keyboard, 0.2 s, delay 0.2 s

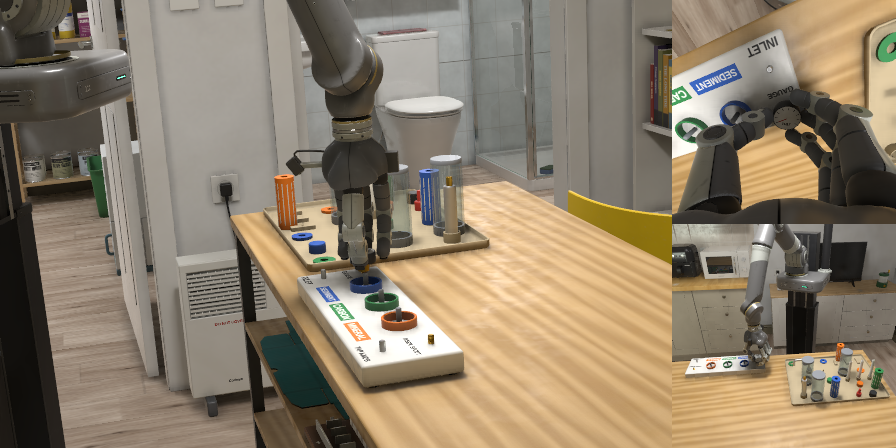R 6 465 1637, 1 100 3, 17 -3 99, 33, tips 0 -25 174, 30 15 174, 0 31 178, -30 13 174. Base. Camera 534, -2 25 97, 100 7 0

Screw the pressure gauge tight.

> e24 x15 thumb 0 -10 6 index 0 5 3 middle 0 7 3 ring 0 5 2
